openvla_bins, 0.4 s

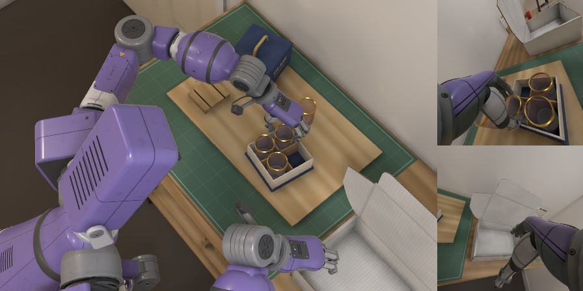R 158 229 1192, 3 47 88, 99 -15 4, 96, tips 15 -12 123, 21 106 124, 4 106 125, -13 107 122. L 170 -34 1566, 5 46 89, -93 -30 21, 55, tips 15 -12 124, 24 -81 125, 6 -81 125, -10 -42 57. Base. Camera 1463, -3 -47 -88

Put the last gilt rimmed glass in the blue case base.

128 128 128 128 128 128 255 128 128 128 128 128 128 128 128 128 128 128 128 146 89 106 128 126 129 164 128 131 128 128 124 128 128 124 128 128 129 132 128 128 128
